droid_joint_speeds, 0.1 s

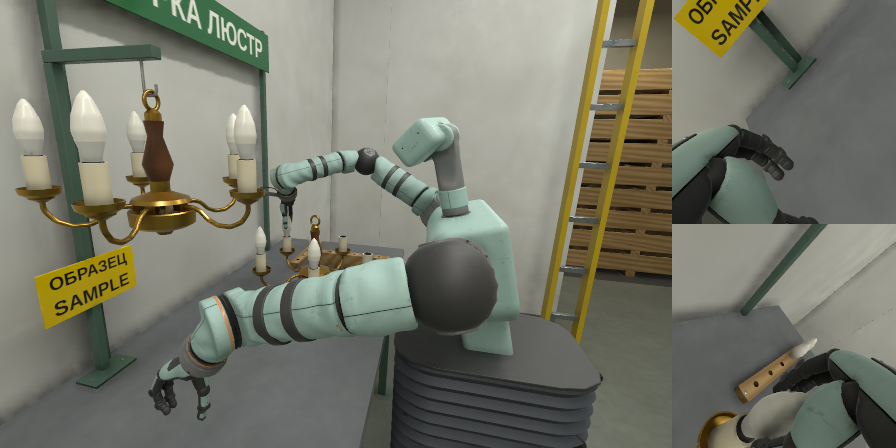R joints 133 47 -115 75 137 -118 160, 622 -217 213, 0 0 -100, 23 -97 0, 40, tips 12 13 104, 20 66 105, 5 65 105. L joints 49 113 -53 108 104 -37 30, 498 482 86, 0 -1 -100, -100 0 0, 45, tips 12 -10 104, 20 -68 105, 6 -68 105. Torso joints 154. Base. Camera 162 852 498, 25 -94 -24, -97 -26 2

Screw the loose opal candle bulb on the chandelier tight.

[-0.22, 0.65, 0.61, 0.87, -1.21, 0.63, -1.23, 0.50, 0.000, 0.000, 0.000, 0.000, 0.000, 0.000, 0.000, 0.000, 0.000, 0.00, 0.02, 0.01, 0.03, -0.02, 0.00, 0.03, 0.44, 0.000, 0.000, 0.000, 0.000, 0.000, 0.000, 0.000, 0.000, 0.000, 0.000, 0.000, 0.000, 0.00]
